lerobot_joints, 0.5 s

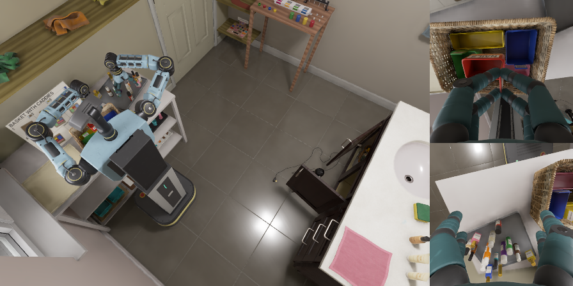R joints 142 78 -126 120 -71 100 142, 371 -327 1033, -6 1 -100, 20 98 0, 112, tips 19 -66 131, 19 66 131, -19 66 131, -19 -66 131. L joints 110 -3 -95 81 -71 91 -20, 402 -88 1022, 3 7 -100, -22 -97 -8, 0, tips 19 4 130, 19 -8 131, -19 -6 130, -19 6 130. Torso joints 663. Base. Camera -699 122 2210, 28 -34 -90, -81 -59 -3
{"right_j1.pos": 141.8, "right_j2.pos": 77.5, "right_j3.pos": -126.4, "right_j4.pos": 119.6, "right_j5.pos": -71.3, "right_j6.pos": 99.8, "right_j7.pos": 141.6, "right_grip.pos": 100, "right_thumb_x.pos": 18.6, "right_thumb_y.pos": -65.9, "right_thumb_z.pos": 131.1, "right_index_x.pos": 18.6, "right_index_y.pos": 65.7, "right_index_z.pos": 131.2, "right_middle_x.pos": -18.6, "right_middle_y.pos": 65.7, "right_middle_z.pos": 131.2, "right_ring_x.pos": -18.6, "right_ring_y.pos": -65.8, "right_ring_z.pos": 131.2, "left_j1.pos": 110.5, "left_j2.pos": -2.6, "left_j3.pos": -95.0, "left_j4.pos": 80.9, "left_j5.pos": -71.1, "left_j6.pos": 91.4, "left_j7.pos": -20.3, "left_grip.pos": 0, "left_thumb_x.pos": 18.7, "left_thumb_y.pos": 4.3, "left_thumb_z.pos": 129.9, "left_index_x.pos": 18.6, "left_index_y.pos": -7.8, "left_index_z.pos": 130.5, "left_middle_x.pos": -18.6, "left_middle_y.pos": -6.4, "left_middle_z.pos": 130.4, "left_ring_x.pos": -18.6, "left_ring_y.pos": 5.9, "left_ring_z.pos": 129.7, "t1.pos": 663.4, "forward.pos": 0.0, "left.pos": 0.0, "turn_left.pos": 0.0}

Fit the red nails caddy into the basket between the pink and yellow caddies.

{"right_j1.pos": 141.8, "right_j2.pos": 77.6, "right_j3.pos": -126.4, "right_j4.pos": 119.6, "right_j5.pos": -71.3, "right_j6.pos": 99.9, "right_j7.pos": 141.6, "right_grip.pos": 100, "right_thumb_x.pos": 18.6, "right_thumb_y.pos": -65.8, "right_thumb_z.pos": 131.2, "right_index_x.pos": 18.6, "right_index_y.pos": 65.7, "right_index_z.pos": 131.2, "right_middle_x.pos": -18.6, "right_middle_y.pos": 65.7, "right_middle_z.pos": 131.2, "right_ring_x.pos": -18.6, "right_ring_y.pos": -65.7, "right_ring_z.pos": 131.2, "left_j1.pos": 101.2, "left_j2.pos": -3.7, "left_j3.pos": -103.7, "left_j4.pos": 83.7, "left_j5.pos": -79.3, "left_j6.pos": 81.1, "left_j7.pos": -17.6, "left_grip.pos": 0, "left_thumb_x.pos": 18.6, "left_thumb_y.pos": -19.7, "left_thumb_z.pos": 114.8, "left_index_x.pos": 18.6, "left_index_y.pos": 30.1, "left_index_z.pos": 100.5, "left_middle_x.pos": -18.6, "left_middle_y.pos": 29.4, "left_middle_z.pos": 101.7, "left_ring_x.pos": -18.6, "left_ring_y.pos": -28.4, "left_ring_z.pos": 103.1, "t1.pos": 663.5, "forward.pos": 0.0, "left.pos": 0.0, "turn_left.pos": 0.0}
